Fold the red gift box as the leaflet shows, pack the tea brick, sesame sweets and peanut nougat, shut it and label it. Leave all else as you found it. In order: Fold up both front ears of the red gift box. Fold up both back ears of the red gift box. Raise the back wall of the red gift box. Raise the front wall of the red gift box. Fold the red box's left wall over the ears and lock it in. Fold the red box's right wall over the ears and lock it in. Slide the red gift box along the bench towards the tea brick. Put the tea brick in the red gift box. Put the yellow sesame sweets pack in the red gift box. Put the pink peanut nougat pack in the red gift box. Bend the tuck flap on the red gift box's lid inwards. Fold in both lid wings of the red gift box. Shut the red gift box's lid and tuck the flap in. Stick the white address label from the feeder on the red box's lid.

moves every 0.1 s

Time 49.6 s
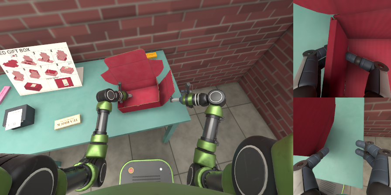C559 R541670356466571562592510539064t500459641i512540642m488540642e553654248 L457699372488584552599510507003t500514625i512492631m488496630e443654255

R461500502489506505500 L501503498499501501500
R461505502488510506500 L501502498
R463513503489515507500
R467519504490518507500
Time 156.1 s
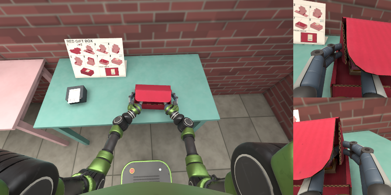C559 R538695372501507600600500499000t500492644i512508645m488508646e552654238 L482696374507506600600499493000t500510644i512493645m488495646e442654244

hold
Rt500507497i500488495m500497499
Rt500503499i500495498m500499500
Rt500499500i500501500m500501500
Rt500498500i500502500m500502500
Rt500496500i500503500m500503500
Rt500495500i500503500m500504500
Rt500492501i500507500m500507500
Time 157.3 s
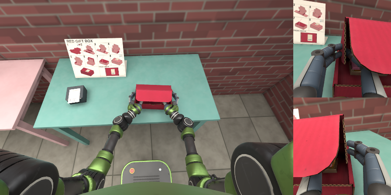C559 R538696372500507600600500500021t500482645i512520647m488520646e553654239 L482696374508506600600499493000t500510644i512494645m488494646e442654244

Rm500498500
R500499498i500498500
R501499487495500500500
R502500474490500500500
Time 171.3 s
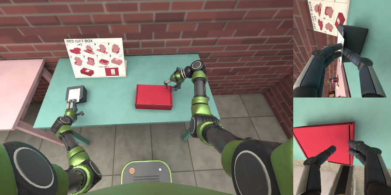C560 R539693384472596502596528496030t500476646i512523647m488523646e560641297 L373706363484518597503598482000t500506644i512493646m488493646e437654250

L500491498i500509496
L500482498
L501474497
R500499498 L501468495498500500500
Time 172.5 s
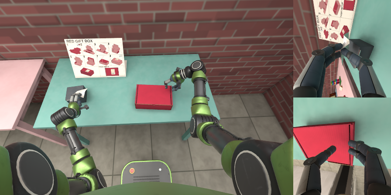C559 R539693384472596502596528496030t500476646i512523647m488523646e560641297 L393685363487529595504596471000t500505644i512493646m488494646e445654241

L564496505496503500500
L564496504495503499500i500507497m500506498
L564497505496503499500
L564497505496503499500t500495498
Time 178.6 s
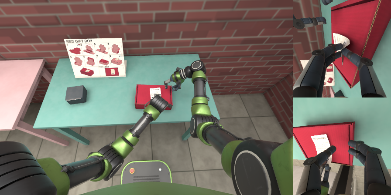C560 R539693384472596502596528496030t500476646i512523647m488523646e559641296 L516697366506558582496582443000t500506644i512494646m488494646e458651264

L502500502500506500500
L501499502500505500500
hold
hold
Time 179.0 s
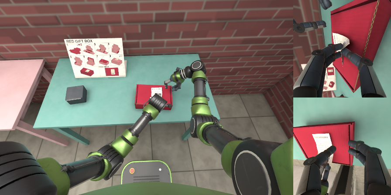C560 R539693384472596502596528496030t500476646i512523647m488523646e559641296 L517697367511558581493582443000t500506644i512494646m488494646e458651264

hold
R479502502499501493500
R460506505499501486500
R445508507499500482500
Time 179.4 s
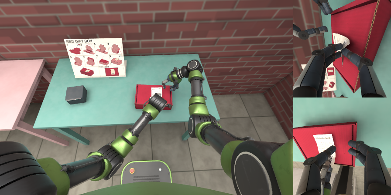C559 R533694385479598501598521495030t500476646i512523647m488523646e556641297 L517697367511558581492582443000t500506644i512494646m488494646e458651264

R446509507499500482500 L499500499t500496499i500508496m500505498
R458511506500500486500
R473514503500501491500
R486517501
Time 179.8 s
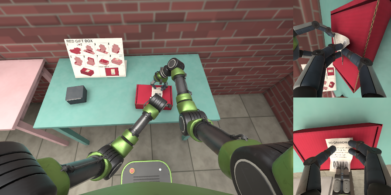C560 R519698387497600500600503495030t500476646i512523647m488523646e548638300 L517697367511558581493582443000t500506645i512494645m488494646e459651264

R494517499
R498512499
R499508498i500500501 Lt500494498i500505498
R499501498 Lt500493497i500505498m500506497
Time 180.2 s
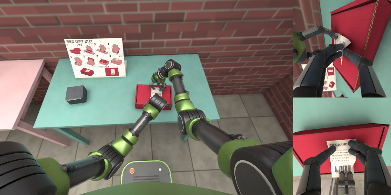C559 R517701389498600501600502494030t500476646i512523646m488523646e546638302 L517697367511558581492582443000t500507645i512496645m488494646e458651265

R499493498m500500501 Lt500492496i500506497m500507497
R499490494 Lt500494497i500505497m500506497
R499490490 Li500505498
R499493483
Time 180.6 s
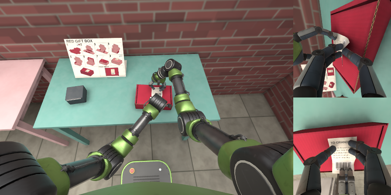C560 R517699386498600500600502494030t500476646i512523647m488523647e546639299 L517697366511558581492582443000t500507645i512495645m488494646e458651263

R499497480 L499500498m500505498
R499504483
R499510490 L499502499
R500513496 L500502500
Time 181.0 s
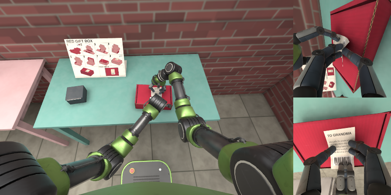C559 R517699381498600500600502494030t500476646i512523647m488523647e547642295 L517698367511558581492582443000t500507645i512495645m488495646e458651264

R500514498 Lt500496498i500504498m500503498
R500511499 L500499500t500498499i500502499m500501500
R499511499 L500498500t500500499i500500499m500499500
R499510499m500502501 L500496501t500501499i500499499m500497500
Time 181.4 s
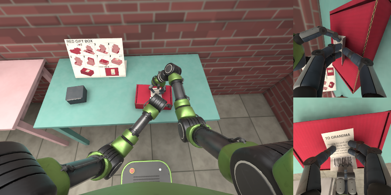C559 R517701382498600500600502494029t500476645i512523646m488522646e547642295 L517698368511558581492582443000t500509646i512493646m488495646e458651265

L500495501t500502499i500497499m500496500
Rm500502501 L500495501t500502499i500496500m500494500
Rt500499500 L500496500t500507499i500491501m500490501
Rm500502501 L499497499t500507499i500492501m500491501
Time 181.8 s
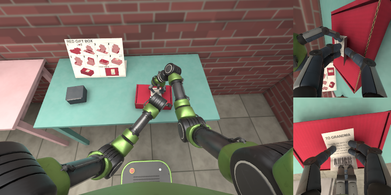C559 R517701382498600501600502494029t500477645i512523646m488522646e547642296 L517697368511558581492582443009t500515646i512489645m488489646e459651266

Ri500500502 L499498497t500506499i500493501
Rm500503501 L499499496t500503499
Rm500503502 L499499495
Rt500499501i500501503 L499499494m500499500
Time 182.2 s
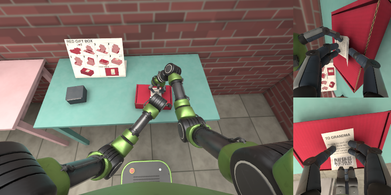C559 R517701382498600500600502494029t500476645i512523645m488522646e546642295 L517697368511557581492582443023t500524646i512483646m488483646e458651265

L499499494500500500500t500497499
Rm500504502 L499499493t500496499
L499498493t500495499
L499498493t500494498
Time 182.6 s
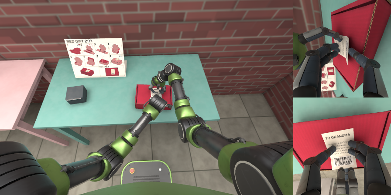C559 R517701382499600500600501494029t500476646i512523646m488522646e546642295 L517697366511557582493582444023t500523646i512483646m488482646e458651264

L499499492t500494498
Rm500505502 L499499492t500493498
Rt500498501i500502503 L499499491
L499498491t500494498
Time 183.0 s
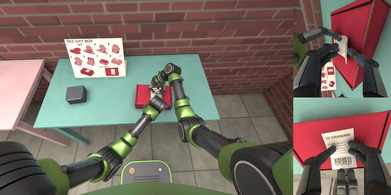C559 R517701382499600500600501494029t500476646i512523646m488522647e546642295 L517697365511557582492582444021t500521646i512483646m488482646e457651263

Rm500505501 L499498491t500494498
Rt500498500 L499498492
Rm500505501 L499499495t500501500
Rt500498500m500505501 L499501497t500503501
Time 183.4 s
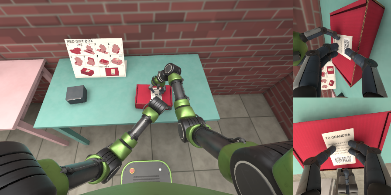C559 R517701383499600501600501494031t500475646i512523647m488523647e547642296 L517696363511557581492582443016t500516644i512483646m488482647e457652262

L499501497
L499500496t500502501
L499500496
Rm500504501 L500499493
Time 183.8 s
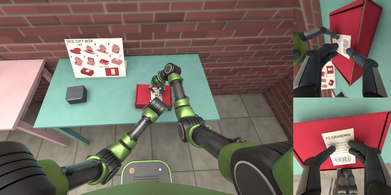C559 R517701383499600501600501494031t500475646i512523647m488524647e546642296 L517696362511557581492582443019t500519645i512483646m488482647e456652261

L500499491
Rt500500499
L499500497
Rt500501500i500503503m500503501
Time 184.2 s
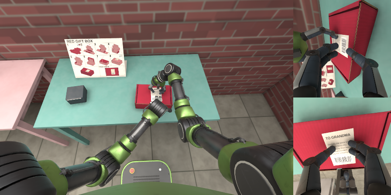C559 R517701383499600501600501494032t500475645i512523647m488524647e546642296 L517696359511557581492582443019t500519646i512483646m488482646e455653260

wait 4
L500501501
hold
hold
Rm500502501
hold
hold
R500502498 L499496488
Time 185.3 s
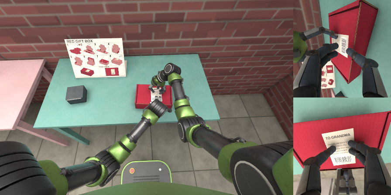C559 R517701383499600501600501494031t500476646i512523647m488523647e546642296 L517696359511557581492582443019t500519646i512483646m488482646e455653260

R500494497 L498493476
R499491494i500504502 L494490468
R499490490m500499499 L488488468500501500500
R499492484i500500499m500498499 L475487472499502500500
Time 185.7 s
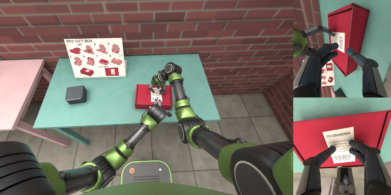C560 R517699380498600500600502494033t500476646i512526649m488525648e547643292 L515693349511558581492582443019t500519646i512483646m488482646e450654252

R499497480i500498498 L463488479498503500500
R499504484i500497498 L454488485498504500500
R499511490 L449489488498505501500
R499514496 L447488489498505501500
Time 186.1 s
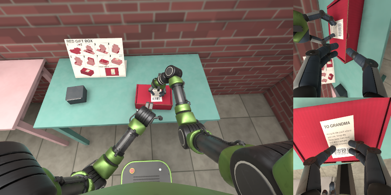C559 R517699376498600500600502494031t500476646i512523647m488524647e547645289 L503690344514559579490580441019t500519646i512483646m488482647e441654243

R500514498 L449489489498504501500
R500509498 L465492492
R500507498500499500500 L482496495499501500500
R500500498i500501501
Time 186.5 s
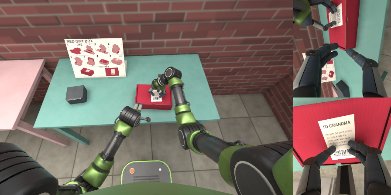C559 R517701376498600501600502494030t500476646i512522646m488523646e547645289 L487686342518561577487579440019t500519646i512483646m488482646e437654236

R500492498
R500489495
R500488491
R499493484
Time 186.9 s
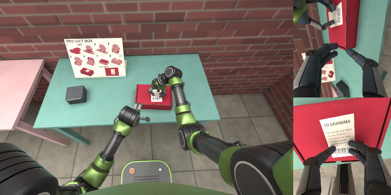C560 R517699374498600500600502495031t500476646i512523647m488523647e547646286 L487686341518562577487579440019t500519646i512483646m488482646e437654235

R499497480
R499505483
R500510490
R500514496
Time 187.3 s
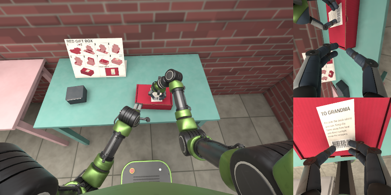C559 R516699369498600500600502495031t500476646i512523647m488523647e548648282 L487686341518562577487579440019t500519646i512483646m488482646e437654236

R500514498
R500510499
hold
hold
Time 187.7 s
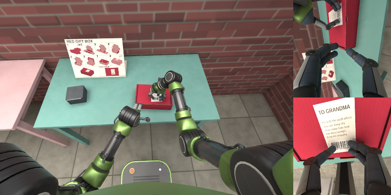C559 R516701369498600501600502495030t500476646i512523646m488523646e548648283 L487686341518561577487579440019t500519646i512483646m488482646e437654236

hold
R500501499 Lt500504500i500495500m500496500
R500494499t500495500i500506502m500505501 Lt500513500i500487500m500487500
R504487499499500501500t500485500i500516502m500516501 Lt500520500i500480500m500480500
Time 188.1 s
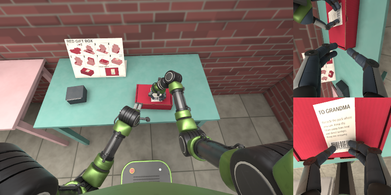C559 R516701369498600500600502495031t500475646i512523646m488524647e548648282 L487686341518562577487579440027t500523646i512479646m488479647e437654236

R512480499t500485500i500521501m500516500
R528477498500500503500i500512500m500511500
R544477498501500504500t500496500i500504499 Lm500496500
R554478499501501504500
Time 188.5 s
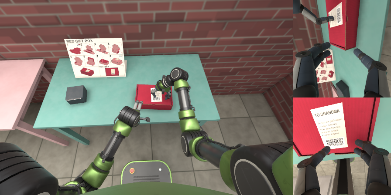C559 R522695368496600500600504495061t500461646i512540648m488538647e551648281 L487686341518562577487579440058t500539646i512463646m488463647e437654235

R558479500500501504500i500498499
R558479500500500504500
R558479500500500504500
R558478500501500504500
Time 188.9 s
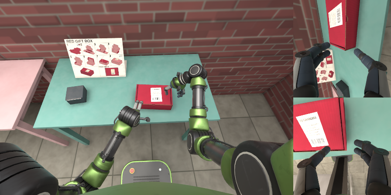C559 R542688368491600501599509494060t500461646i512538647m488538647e557648282 L487686341518562577487579440059t500539646i512462646m488462647e437654235

R555479499501500504500
R538486498
R519493498
hold
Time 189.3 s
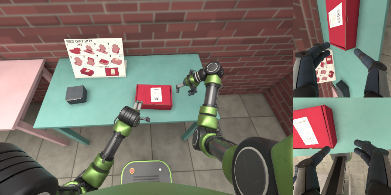C559 R559682368486599502599514494060t500461646i512538646m488538647e562647284 L487686341518562577487579440059t500539646i512462646m488462647e436654235

hold
hold
hold
hold
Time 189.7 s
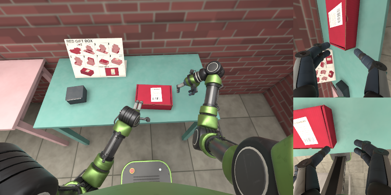C559 R559681368486599502599514494060t500461646i512538646m488538647e562647284 L487686341518562577487579440059t500539646i512462646m488462647e437654235

hold
L500499498
hold
hold
hold
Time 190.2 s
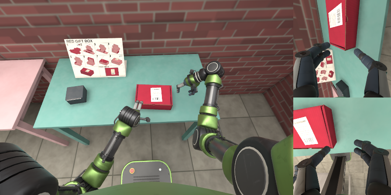C559 R559682368486599502599514494060t500461646i512538646m488538647e562647284 L487686341518562577487579440059t500539646i512462646m488462647e437654235

hold
hold
hold
hold
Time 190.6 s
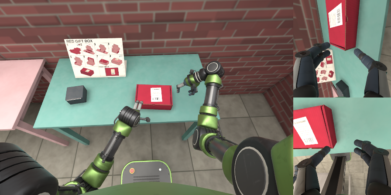C559 R559682368486599502599514494060t500461646i512538646m488538647e562647284 L487686341518562577487579440059t500539646i512462646m488462647e437654235

hold
hold
hold
hold
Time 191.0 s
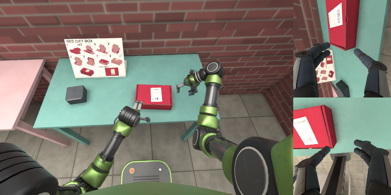C559 R559682368486599502599514494060t500461646i512538646m488538647e562647284 L487686341518562577487579440059t500539646i512462646m488462647e437654235

done
